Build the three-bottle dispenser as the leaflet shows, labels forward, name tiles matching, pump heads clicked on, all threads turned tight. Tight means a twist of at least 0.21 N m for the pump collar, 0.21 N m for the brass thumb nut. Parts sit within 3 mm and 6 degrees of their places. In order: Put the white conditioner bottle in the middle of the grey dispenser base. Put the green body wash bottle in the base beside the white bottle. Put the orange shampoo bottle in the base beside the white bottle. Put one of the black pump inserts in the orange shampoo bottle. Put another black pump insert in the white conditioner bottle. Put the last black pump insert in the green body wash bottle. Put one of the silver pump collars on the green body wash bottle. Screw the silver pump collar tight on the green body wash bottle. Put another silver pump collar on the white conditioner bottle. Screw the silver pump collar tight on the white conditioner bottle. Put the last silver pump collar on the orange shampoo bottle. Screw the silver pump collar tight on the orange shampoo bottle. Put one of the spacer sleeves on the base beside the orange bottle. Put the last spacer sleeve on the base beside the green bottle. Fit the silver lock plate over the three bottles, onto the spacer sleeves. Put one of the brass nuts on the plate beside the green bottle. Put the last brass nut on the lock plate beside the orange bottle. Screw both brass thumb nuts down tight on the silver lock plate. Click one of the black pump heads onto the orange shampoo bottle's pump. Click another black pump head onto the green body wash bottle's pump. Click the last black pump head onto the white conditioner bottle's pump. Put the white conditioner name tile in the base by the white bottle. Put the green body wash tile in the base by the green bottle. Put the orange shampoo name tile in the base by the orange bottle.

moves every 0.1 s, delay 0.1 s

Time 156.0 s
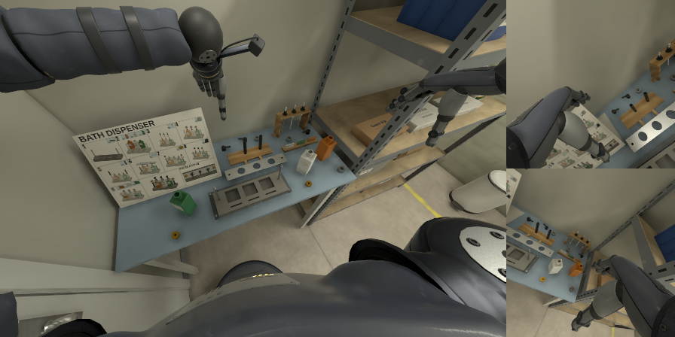C554 R590562326500600500477500597096t515488623i521606624m504606625r487607622l472604602e634532234 L477574361500600500523500403096t515512623i521394624m504394625r487393622l472396602e414520294

hold
R500497500 L500497500
R500491500e500491500 L500491500e500491500
R500484500e500482499 L500483500e500483500
R500477499e500479500 L500477499e500479500
R499474499e500480502 L499475499e500478499
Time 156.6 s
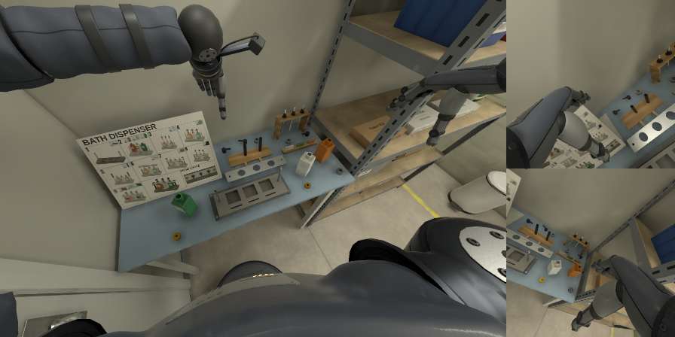C554 R590562326500600500477500597096t515488623i521606624m504606625r487607622l472604602e634533234 L477573361500600500523500403096t515512623i521394624m504394625r487393622l472396602e414521294

R499478500e500481501 L499478500e500479499
R500482500e500482500 L500482500e500482500
R500482500e500482499 L500483500e500483501
R500481500e500481500 L500481500e500481500
R500482500e500481500 L500482500e500481500
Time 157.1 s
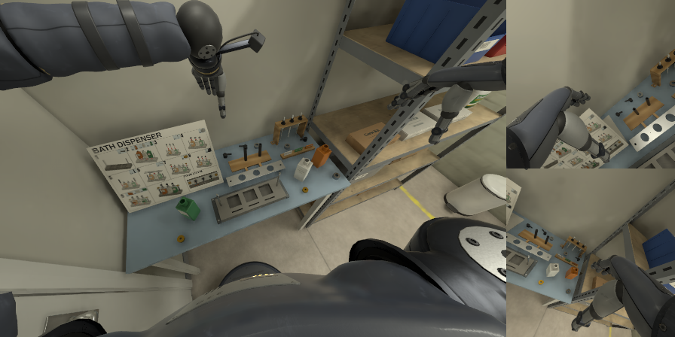C554 R590561326500600500477500597096t515488623i521606624m504606625r487607622l472604602e634533234 L477572361500600500523500403096t515512623i521394624m504394625r487393622l472396602e414520294

R500487499e500481498 L500487500e500483501
Re500490498
L500499500
R500500501
R500499501
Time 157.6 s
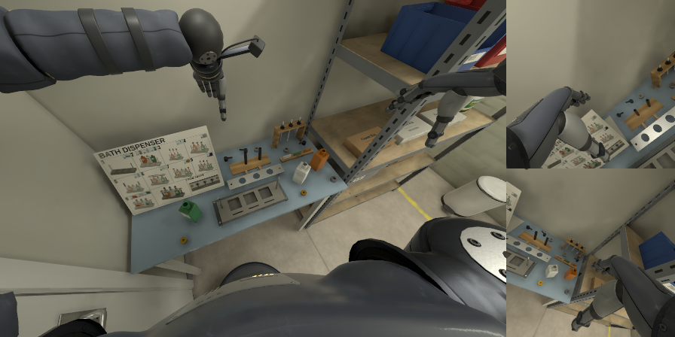C554 R590563326500600500477500597096t515488623i521606624m504606625r487607622l472604602e634533234 L477574361500600500523500403096t515512623i521394624m504394625r487393622l472396602e414520294

hold
hold
L500501498500501500500
L503503497499502500500
L506506495498504500500e499509503
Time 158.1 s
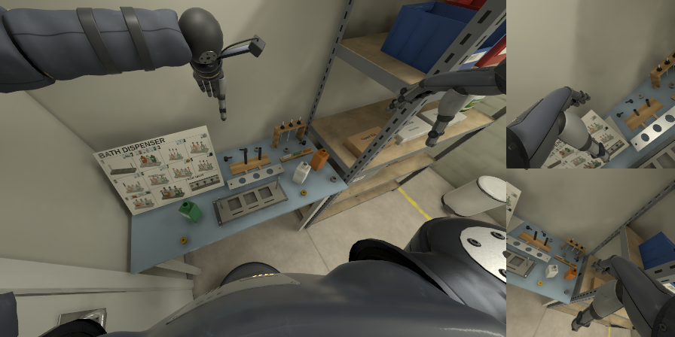C554 R590562326500600500477500597096t515488623i521606624m504606625r487607622l472604602e634533234 L478574361500600500522500403096t515512623i521394624m504394625r487393622l472396602e414520294

L510509493497506499500e498515505
L512511491496508499500e497518505
L514513488496510498500e496521505
L516514486496512498500e496524505
L517514484496513498500e497530506
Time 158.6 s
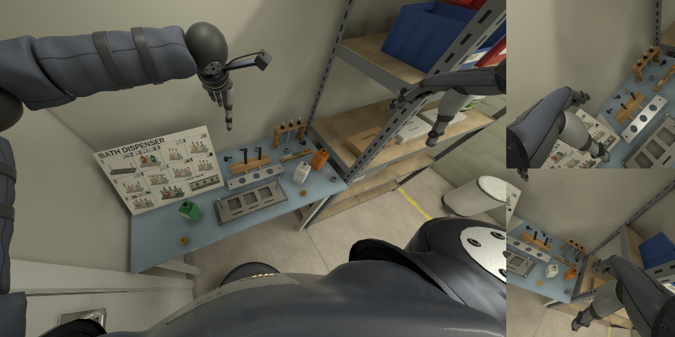C554 R590563326500600500477500597096t515488623i521606624m504606625r487607622l472604602e634533234 L484580356501600493508493401096t515512623i521394624m504394625r487393622l472396602e413528296

L518515482496515497500e496535505
L517514482496516496500e495538503
L516512481496516495500e497540502
L514511480498516494500e496543499
L512510481499516493500e496547496
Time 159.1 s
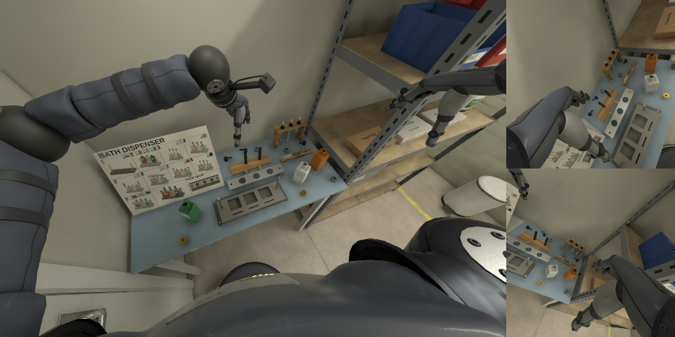C554 R590562326500600500477500597096t515488623i521606624m504606625r487607622l472604602e634532234 L494587345505599485478487403096t515512623i521394624m504394625r487393622l472396602e411547299

L508508482500515493500e497549493
L504508484501514493500e499550490
L499508486501513493500e499551486
L494507488502512492500e500552481
L489509490504510492500e500551477
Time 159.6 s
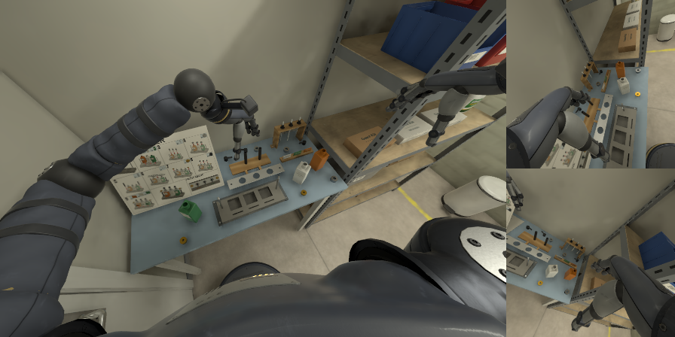C554 R590562326500600500477500597096t515488623i521606624m504606625r487607622l472604602e634533234 L497592336514598484451493413096t515512623i521394624m504394625r487393622l472396602e410574294

L484511491505508493500e501549473
L479512492505506495500e502546470
L474515493505503496500e503543467
L471518493505502497500e504541464
L467520491505501499500e504538461
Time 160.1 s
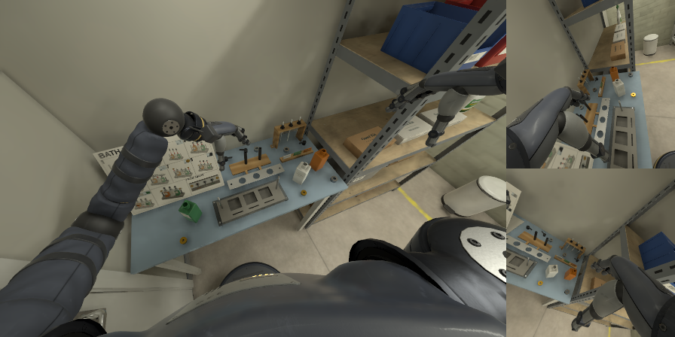C554 R590562326500600500477500597096t515488623i521606624m504606625r487607622l472604602e634533234 L486599332524597492441508419096t515512623i521394624m504394625r487393622l472396602e411601279

L464523490505499501500e504533459
L463525488504498502500e505529459
L462526486503498503500e505525459
L462526484502497505500e505521460
L463525482502497506500e505517461
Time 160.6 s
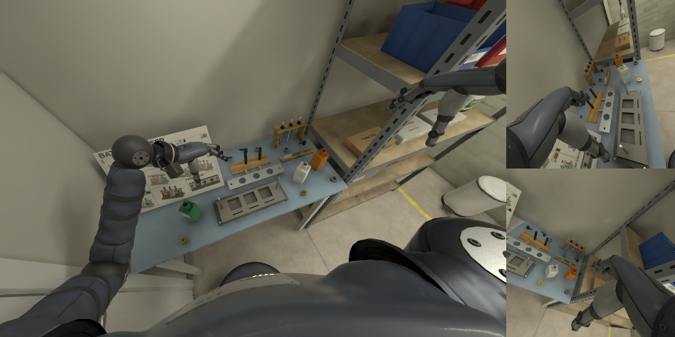C554 R590562326500600500477500597096t515488623i521606624m504606625r487607622l472604602e634533234 L465612326522598500443513419096t515512623i521394624m504394625r487393622l472396602e413619256

L464524480501497506500e505514462
L466523479500497507500e504511465
L469521479499498507500e504508468
L472519480499498507500e504505471
L475516481499498506500e503504474
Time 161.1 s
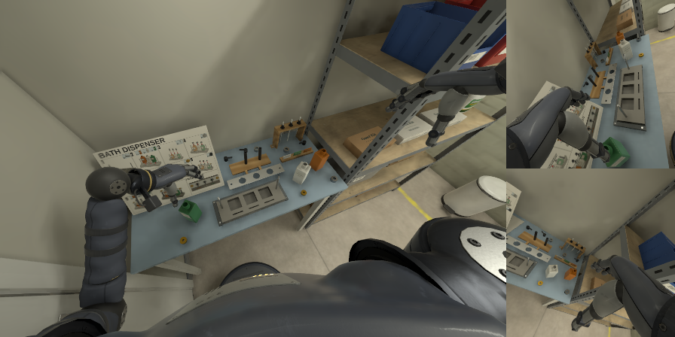C554 R590562326500600500477500597096t515488623i521606624m504606625r487607622l472604602e634533234 L446625315510599502446507416096t515512623i521394624m504394625r487393622l472396602e416626235

L479513483498499506500e502503479
L483511485498499505500e502501483
L487508488499499504500e501501486
L491505492499500503500e501501491
L495502496
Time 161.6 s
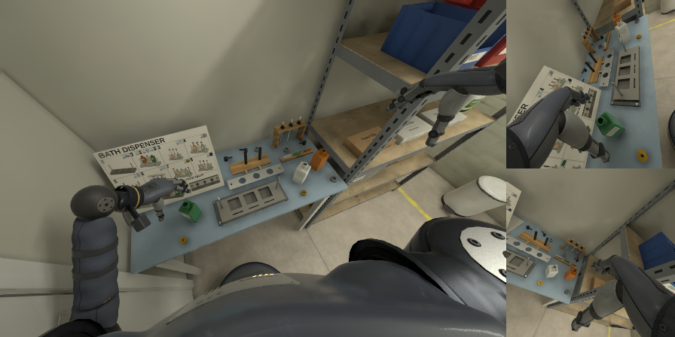C554 R590562326500600500477500597096t515488623i521606624m504606625r487607622l472604602e634533234 L436631307501600501448501415096t515512623i521394624m504394625r487393622l472396602e417627223

hold
hold
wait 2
R498501501500499499500
R496503503500497498500
R493505506499494496500
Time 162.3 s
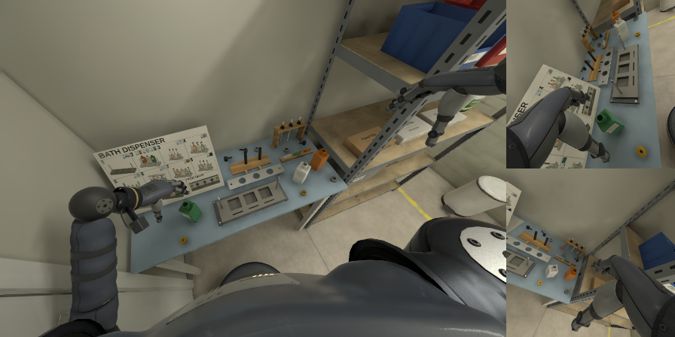C554 R590563326501600500476500597096t515488623i521606624m504606625r487607622l472604602e634533235 L435631306500600500447500415096t515512623i521394624m504394625r487393622l472396602e417627222

R490508509499492495500
R487510511499491495500
R484512511499489494500
R481515512499487493500
R478517513499486492500e501508537
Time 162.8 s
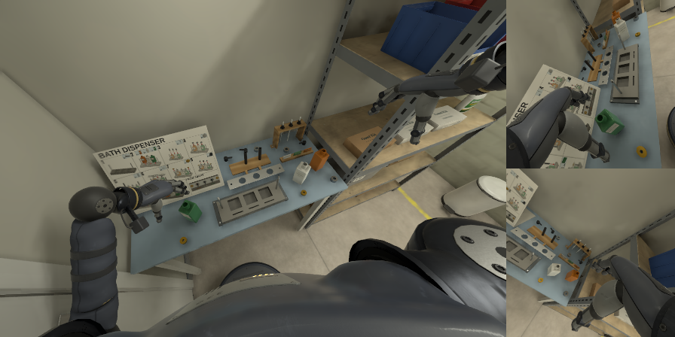C554 R584567330510599499461505592096t515488623i521606624m504606625r487607622l472604602e636534246 L435631306500600500447500415096t515512623i521394624m504394625r487393622l472396602e417627222

R476519514499484493500
R473522513499483494500
R470523513500483495500
R468525511501483496500
R467526509501483497500e488533537
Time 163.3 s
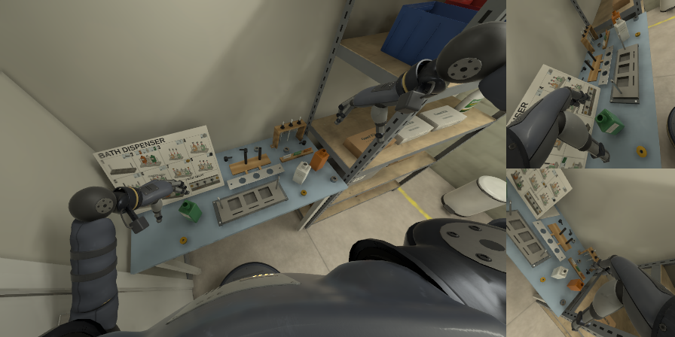C554 R571578338523597502436513576096t515488623i521606624m504606625r487607622l472604602e635544269 L435631306500600500447500415096t515512623i521394624m504394625r487393622l472396602e417627222

R465526507501484498500e487541535
R465527506502485500500e482548531
R465528503502486502500e479550524
R467528500501488503500e477552517
R469527499501490504500e474554511
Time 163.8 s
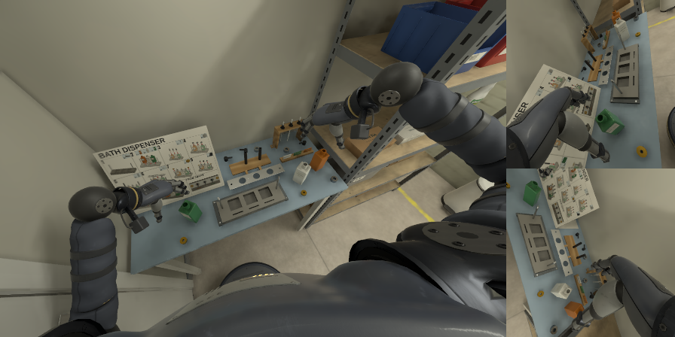C554 R552594342522597511417513554096t515488623i521606624m504606625r487607622l472604602e627568287 L435631306500600500447500415096t515512623i521394624m504394625r487393622l472396602e417627222

R471526497501493505500e472554504
R473526495500495505500e470554498
R476525493500496505500e469552491
R480525492499498505500e468548485
R484525491498500505500e468544481
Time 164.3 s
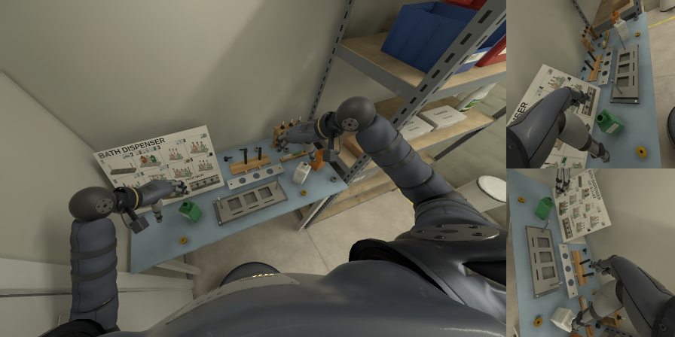C554 R536608340512598514410504543096t515488623i521606624m504606625r487607622l472604602e611597288 L435631306500600500447500415096t515512623i521394624m504394625r487393622l472396602e417627222

R487524491497502505500e469539477
R490522490497503504500e469534475
R493521489497503503500e471529474
R495520489496503502500e473525475
R496519489496504502500e476520477
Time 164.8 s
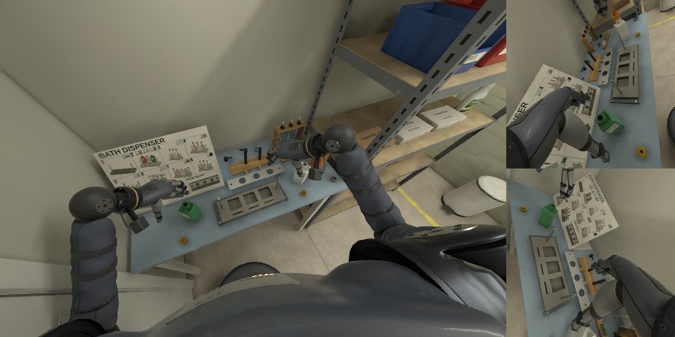C554 R529621335503600509411499546096t515488623i521606624m504606625r487607622l472604602e594618275 L435631306500600500447500415096t515512623i521394624m504394625r487393622l472396602e417627222

R497517490496504502500e479516478 L500500500
R499514491497503501500e482512481
R499511492497502501500e486508485
R499508494498502501500e489505489
R500505496498502500500e493503493
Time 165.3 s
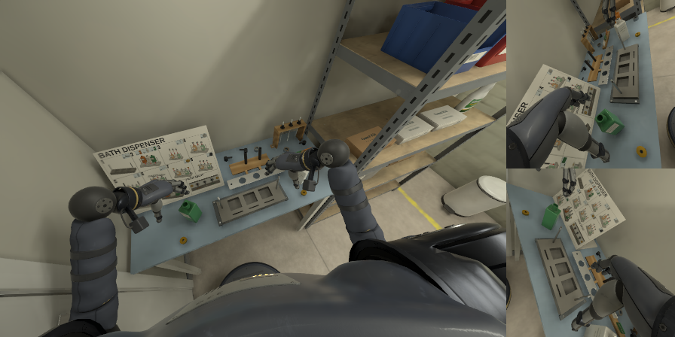C554 R527630329500600502414499551096t515488623i521606624m504606625r487607622l472604602e583626263 L435631306500600500447500415096t515512623i521394624m504394625r487393622l472396602e417627222

R500502498e497501497
Re499500499
hold
hold
B500500498
R500500500 B500500493
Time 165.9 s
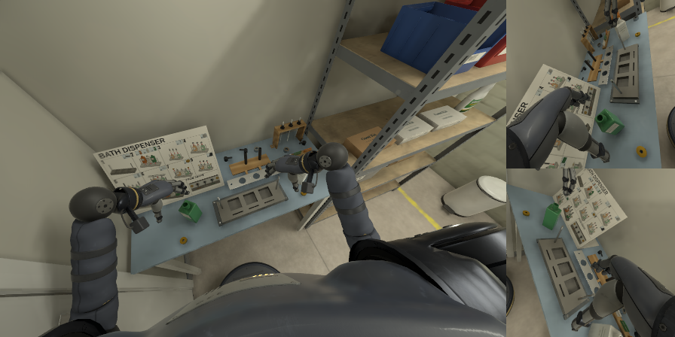C554 R527632328500600500415500553096t515488623i521606624m504606625r487607622l472604602e581627261 L435632306500600500447500415096t515512623i521394624m504394625r487393622l472396602e417627222

B500500484
B500500476
B500500468
R501500500 B500500461
R501500500 L501500500 B500500453
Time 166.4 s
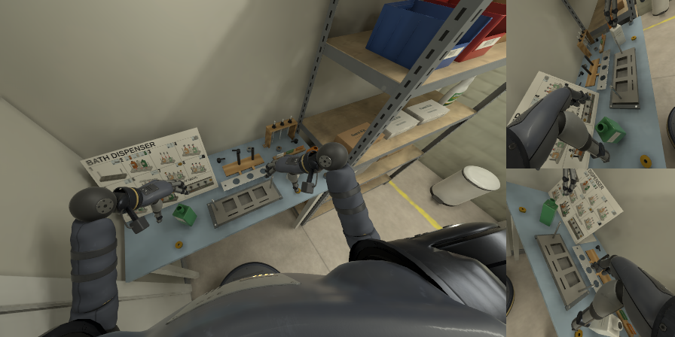C554 R527632328500600500415500552096t515488623i521606624m504606625r487607622l472604602e581627261 L435632306500600500447500415096t515512623i521394624m504394625r487393622l472396602e417627222

B500500447
R501500499 L501500501 B500500441
B500500436
R501500500 B500500431
B500500427
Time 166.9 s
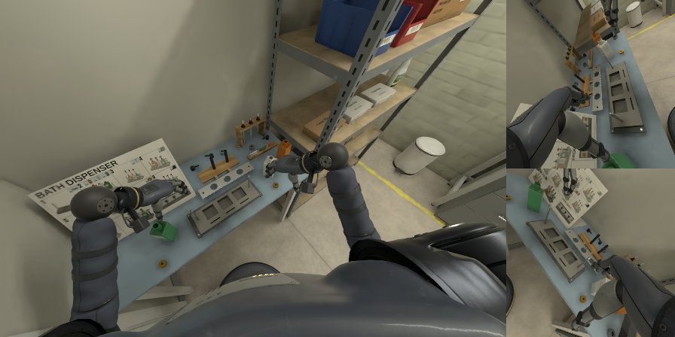C554 R528632328500600500415500552096t515488623i521606624m504606625r487607622l472604602e581627261 L435632306500600500447500415096t515512623i521394624m504394625r487393622l472396602e418627222

B500500424
B500500421
B500500419
B500500418
B500500419
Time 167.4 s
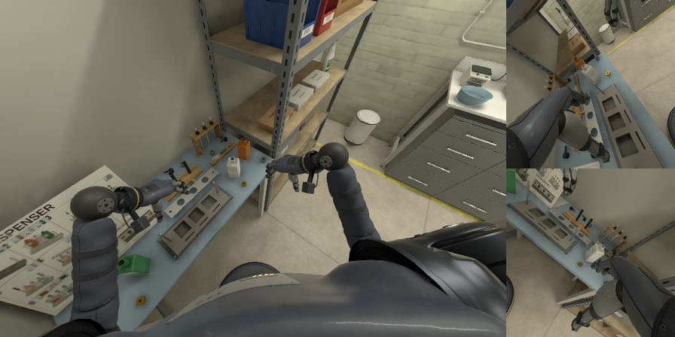C554 R528632328500600500415500553096t515488623i521606624m504606625r487607622l472604602e581627261 L435632306500600500447500415096t515512623i521394624m504394625r487393622l472396602e417627222

B500500419
B500500421
B500500423
B500500426
B500500430
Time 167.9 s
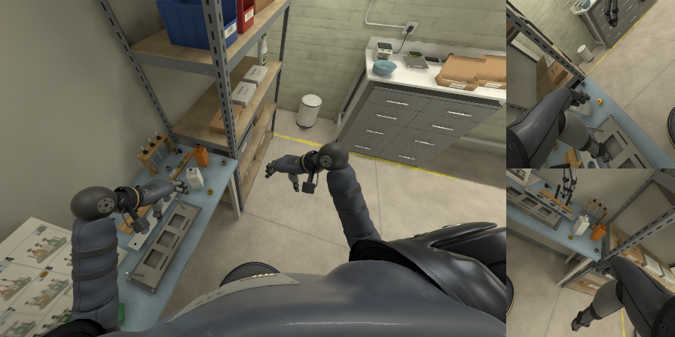C554 R528632328500600500415500552096t515488623i521606624m504606625r487607622l472604602e581627261 L435632306500600500447500415096t515512623i521394624m504394625r487393622l472396602e417627222

B500500435
B500500441
B500500447
B500500453
B500500459
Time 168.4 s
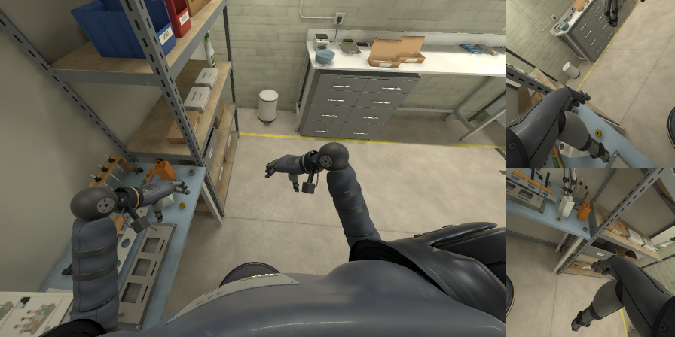C554 R528632328500600500415500552096t515488623i521606624m504606625r487607622l472604602e581627261 L435632306500600500447500415096t515512623i521394624m504394625r487393622l472396602e417627222

R499500500 B500500467
L499500499 B500500475
B500500483
R499500500 L499500499 B500500491
B504500498
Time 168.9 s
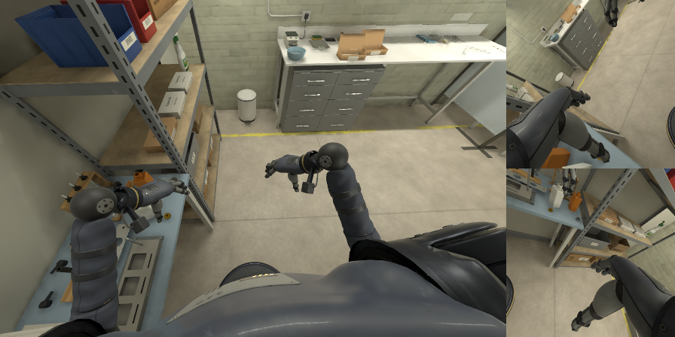C554 R527632328500600500415500552096t515488623i521606624m504606625r487607622l472604602e581627261 L435632306500600500447500415096t515512623i521394624m504394625r487393622l472396602e417627222

B515500501
B530500501
B543500500
B551500500
B555500500
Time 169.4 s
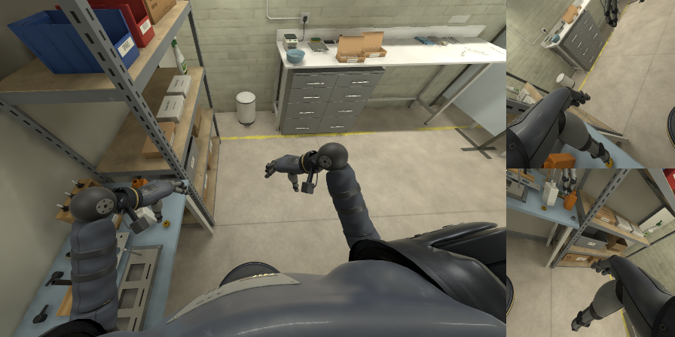C554 R527631329500600500415500552096t515488623i521606624m504606625r487607622l472604602e581627263 L435631307500600501447500415096t515512623i521394624m504394625r487393622l472396602e417627224

B553500500
B546500500
B534500500
B520500500
R501498496 B507500501
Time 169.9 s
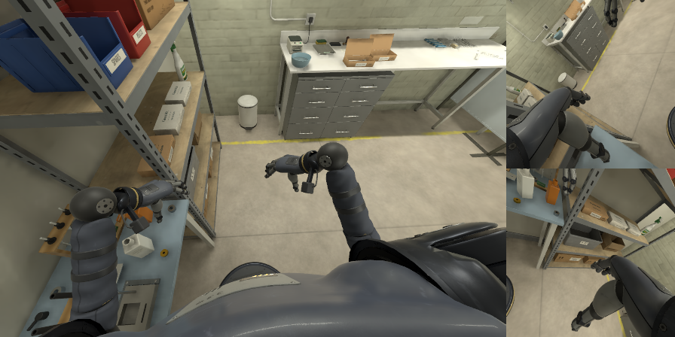C555 R527632328500600499415500552096t515488623i521606624m504606625r487607622l472604602e581627260 L435632306500600499447500415096t515512623i521394624m504394625r487393622l472396602e418627221

B500500506
B499500513
B499500522
R498501502 L498501502 B500500529
L498501502500499500500 B500500536
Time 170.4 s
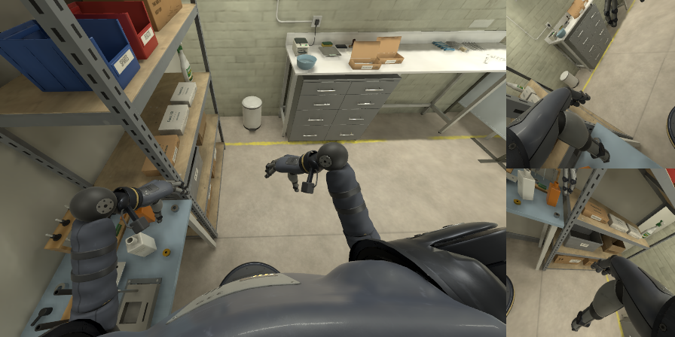C554 R527632328500600500415500552096t515488623i521606624m504606625r487607622l472604602e581627262 L435632306500600500447500415096t515512623i521394624m504394625r487393622l472396602e417627223

B500500542
R500499499 B500500548
L500499498 B500500554
B500500560
R499500501500499500500 B500500565
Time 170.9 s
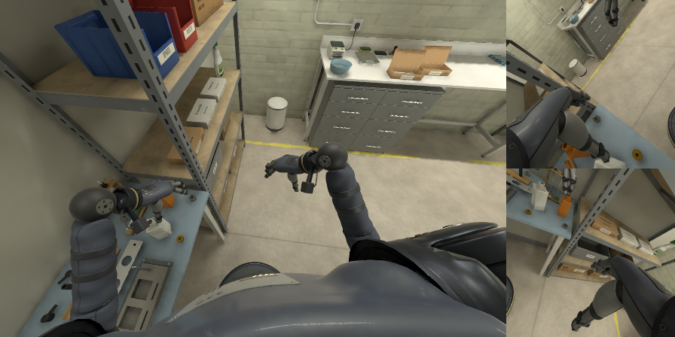C554 R527632328500600500415500552096t515488623i521606624m504606625r487607622l472604602e581627262 L435632306500600500448500414096t515512623i521394624m504394625r487393622l472396602e417627222

B500500569
L499500499 B500500572
B500500576
B500500579
B500500581
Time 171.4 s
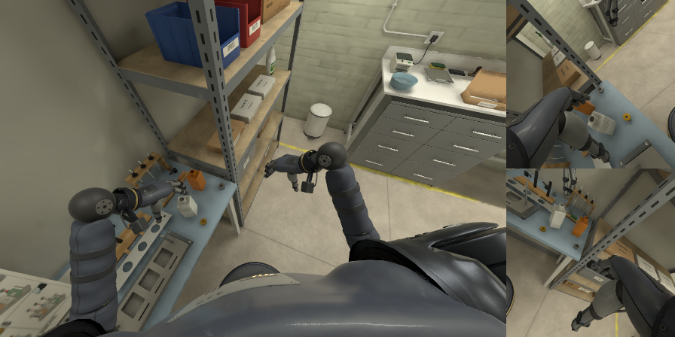C554 R527632328500600500414500552096t515488623i521606624m504606625r487607622l472604602e581627262 L434632306500600500448500414096t515512623i521394624m504394625r487393622l472396602e417627221

B500500582
B500500582
B500500582
B500500582
B500500580
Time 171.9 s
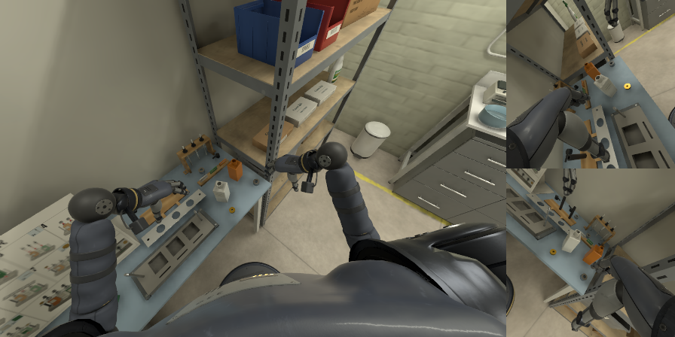C554 R527632328500600500414500552096t515488623i521606624m504606625r487607622l472604602e581627262 L434632306500600500448500414096t515512623i521394624m504394625r487393622l472396602e417627221

B500500578
B500500575
B500500572
B500500567
B500500563
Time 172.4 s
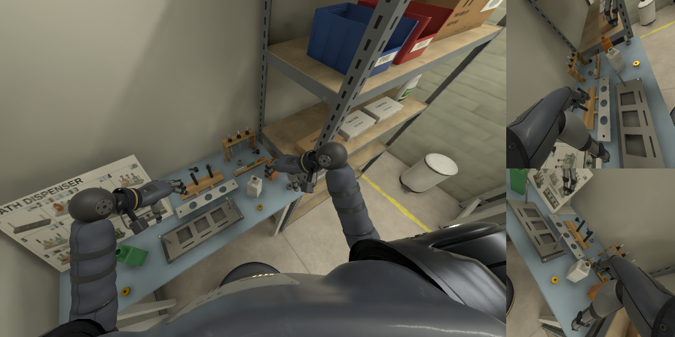C554 R527632328500600500414500552096t515488623i521606624m504606625r487607622l472604602e581627262 L435632306500600500448500414096t515512623i521394624m504394625r487393622l472396602e417627221

B500500558
L501500500 B500500552
B500500546
B500500540
R501500499 B500500533
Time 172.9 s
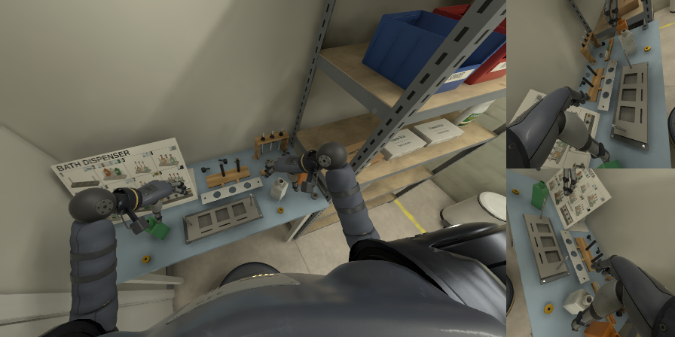C554 R527632328500600500414500552096t515488623i521606624m504606625r487607622l472604602e581627262 L435632306500600500448500414096t515512623i521394624m504394625r487393622l472396602e417627221

B500500525
B500500518
L501500501 B500500511
R501500500500501500500
hold
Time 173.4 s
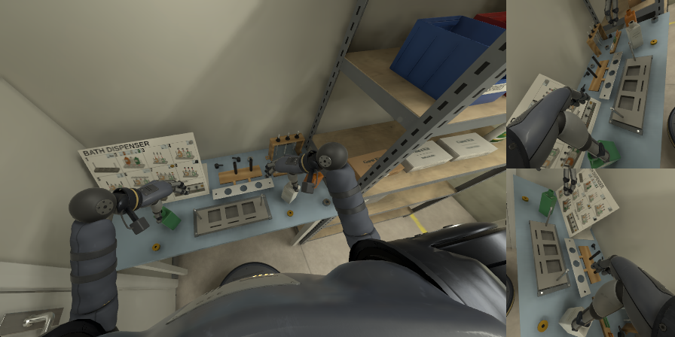C554 R527632328500600500414500552096t515488623i521606624m504606625r487607622l472604602e581627262 L435632306500600500448500415096t515512623i521394624m504394625r487393622l472396602e418627222

hold
hold
R500500500
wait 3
Rr500498500
Ri501500500m501500500r500475500l501490505
Ri502500500m502500500r501445484l504460505
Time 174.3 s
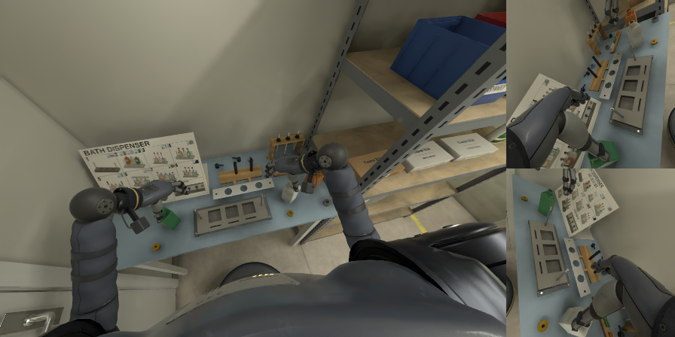C554 R527632328500600500415500552096t515488623i521606624m504606625r487605622l472604602e581627261 L435632306500600500448500414096t515512623i521394624m504394625r487393622l472396602e417627222

Rr502440459l507438484
Ri502500500r502460446l506447457
Rl503474455
Rl500497472
Rr501500495l500500493
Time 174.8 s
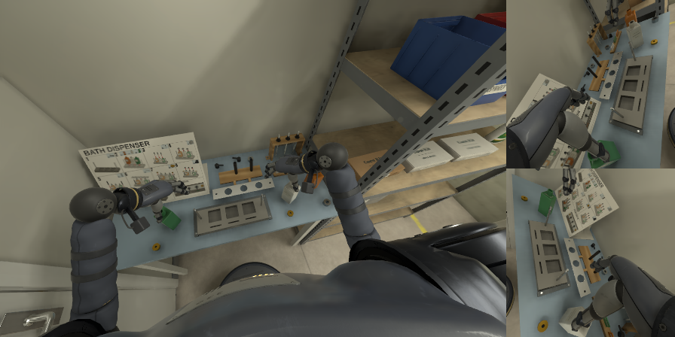C554 R527632328500600500415500552096t515488623i524605624m506606625r490540569l478538566e581627261 L435632306500600500448500414096t515512623i521394624m504394625r487393622l472396602e417627222

R502501501500501500500t500505501i500492501m500495500l501501496
R511505506500504500500t500512501i500485501m500488500
R521509512500507500500i500486501m500488500
R528512516500510500500t500513500i500490500m500488500
R530514517500511500500t500506500i500496500m500495500
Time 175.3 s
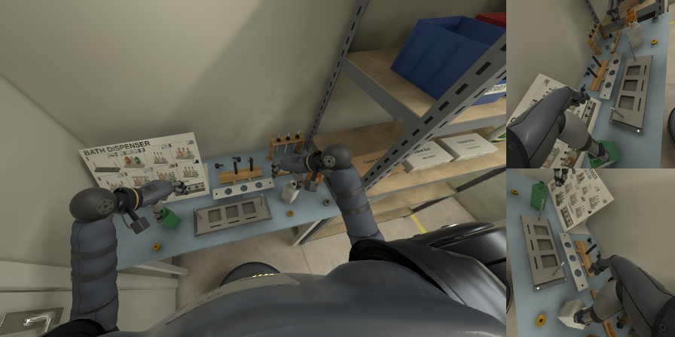C554 R534634332500600500419500559079t515499624i524591626m506595625r491540566l479539560e583627260 L435632306500600500448500414096t515512623i521394624m504394625r487393622l472396602e418627222

R525518514500510500500t500506500m500495500
R518521510501509500500t500506500i500499500m500498500
R510521505501506499500t500513500i500495500m500494500r499501498l500500498e494503487
R503518501500504499500t500504500i500498500m500498500r499500500l500499500
R500510501t500497500i500501500r500500501
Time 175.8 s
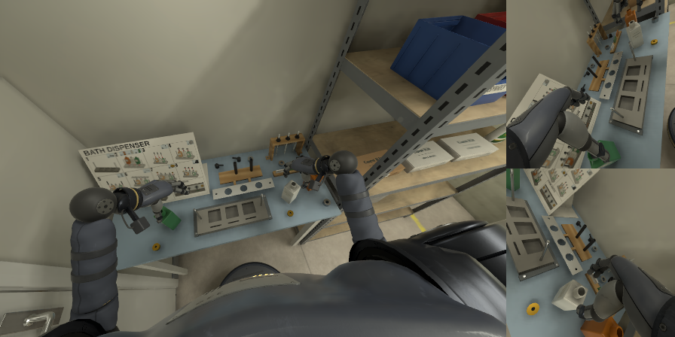C554 R544645338500600500430500571059t515512624i524585626m506587625r490540565l479540559e584627254 L435632306500600500448500414096t515512623i521394624m504394625r487393622l472396602e417627222

Rl500500501
hold
hold
R500509499
R500518499
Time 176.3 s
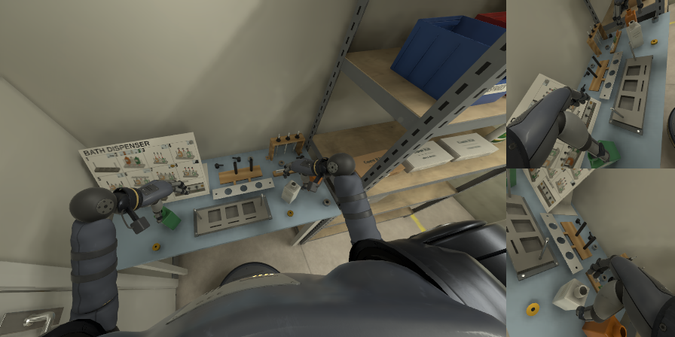C554 R544647338500600500430500572065t515507624i524587626m506587625r490540566l479539560e583627252 L435632306500600500448500414096t515512623i521394624m504394625r487393622l472396602e417627222

R500522499
R500523500
R500520500
R500515500
R500507500
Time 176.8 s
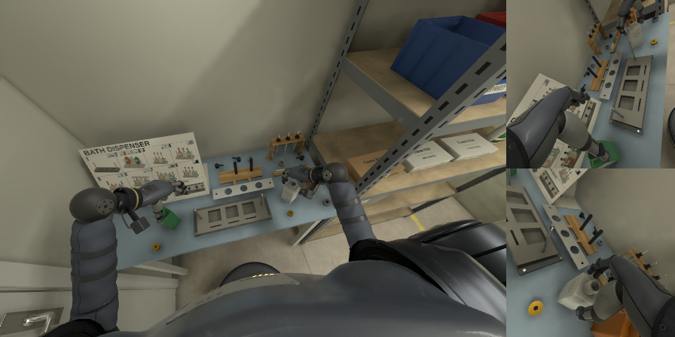C554 R544658338500600500430501572065t515507624i524588626m506587625r490540566l479539560e582628248 L435632306500600500448500414096t515512623i521394624m504394625r487393622l472396602e417627222

hold
R500500500
Rt500509500i500493500m501492500
Rt500513500i500489500m501488500
Rt500512500i500489500m500488500
Rt500501500i500500499m500499500
